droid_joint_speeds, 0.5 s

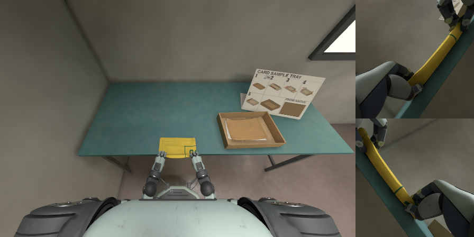R joints 5 32 90 91 -73 -1 -153, 365 -86 815, 76 17 -63, 60 22 77, 0, tips 14 29 104, 18 42 105, 3 39 106, -11 38 102. L joints 6 30 89 89 -74 -1 -154, 364 81 810, 76 -15 -63, -59 22 -77, 1, tips 13 -36 102, 17 -50 105, 3 -49 104, -11 -47 103. Torso joints 826. Base. Head 0 55. Camera 123 0 1549, 57 0 -82, 0 -100 0

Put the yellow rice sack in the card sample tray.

[0.00, 0.02, -0.01, 0.07, -0.01, 0.01, -0.04, 1.00, 0.000, 0.000, 0.000, 0.000, 0.000, 0.000, 0.000, 0.000, 0.000, 0.000, 0.000, 0.000, -0.04, 0.03, 0.07, 0.08, 0.05, -0.02, -0.06, 1.00, 0.002, -0.013, -0.009, -0.001, 0.010, -0.005, 0.001, 0.005, -0.002, 0.000, 0.003, -0.001, 0.001, 0.000, 0.000, 0.000, 0.00, 0.00]
